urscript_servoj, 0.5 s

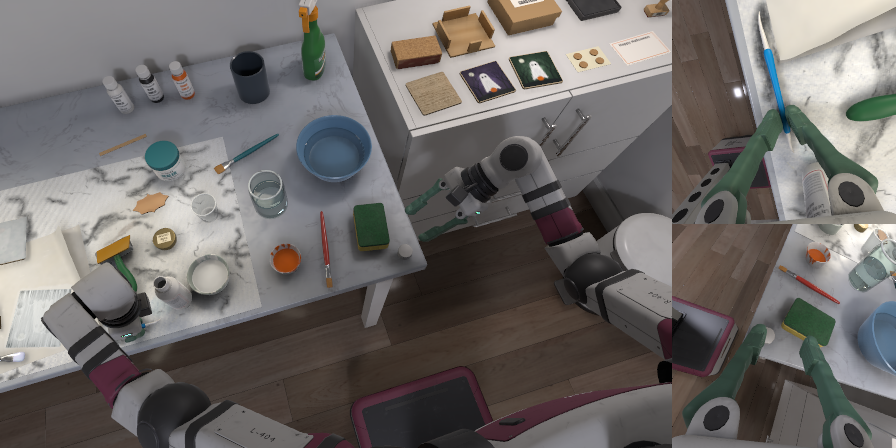R joints 32 8 75 -124 98 -79, 461 -20 94, -4 71 -70, 99 11 5, 44. L joints 33 53 35 -145 80 65, 440 563 15, -2 21 -98, 99 10 0, 7. Torso joints 701. Camera 169 231 868, 39 -11 -91, -28 -96 -1
servoj([0.5657, 0.1372, 1.3100, -2.1706, 1.7154, -1.3806]) # right
rq_move(143) # right
servoj([0.5782, 0.9319, 0.6098, -2.5379, 1.3926, 1.1334]) # left
rq_move(238) # left
set_torso([0.701])

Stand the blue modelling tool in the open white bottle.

servoj([0.5677, 0.1358, 1.3062, -2.1720, 1.7148, -1.3818]) # right
servoj([0.5706, 0.9665, 0.6873, -2.5162, 1.4645, 1.1562]) # left
